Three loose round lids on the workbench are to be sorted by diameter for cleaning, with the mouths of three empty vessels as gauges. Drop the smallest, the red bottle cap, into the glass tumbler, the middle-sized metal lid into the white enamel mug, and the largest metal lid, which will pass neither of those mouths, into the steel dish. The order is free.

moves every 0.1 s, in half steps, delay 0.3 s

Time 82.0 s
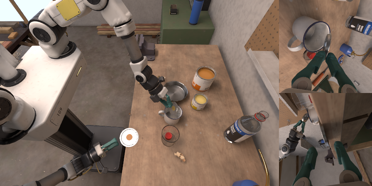C555 R463682300584504554497600498036e390616238 L530651330559571461559430461002e468545372

R531500511 L498526500e511524504
R527500510 L498514502
R520498508
R510498506
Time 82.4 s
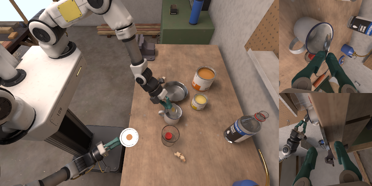C555 R468682301584504554497600498036e393618239 L530655330559571461559430461002e470549372

R503498503 L496498501
hold
R498498500500502500464 L498498500500500498514
hold
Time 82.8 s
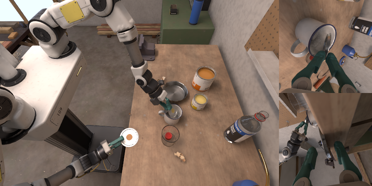C555 R472683302584504554497600498036e394619240 L530656330559571461559430461002e470550372

L498498502500500500500
hold
hold
hold
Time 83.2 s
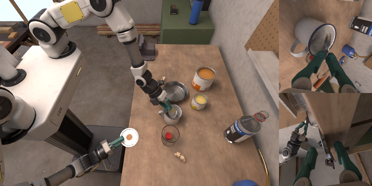C555 R472682302584504553497600498036e394619240 L530656330559571461559429461018e470550371

hold
hold
R498494502 L497496503
R498478502 L486484509
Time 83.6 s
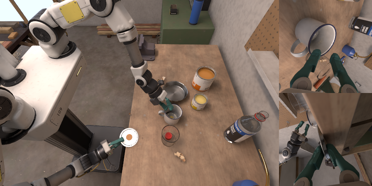C555 R472682302584504553497600499002e394619240 L530656330559571461559429461020e470550372

R501456504498500500500 L473468518
R508430510494498508500e468466476 L459452538
R514416517490498512500e462460476 L450446550
R509436514e494462475 L464460539
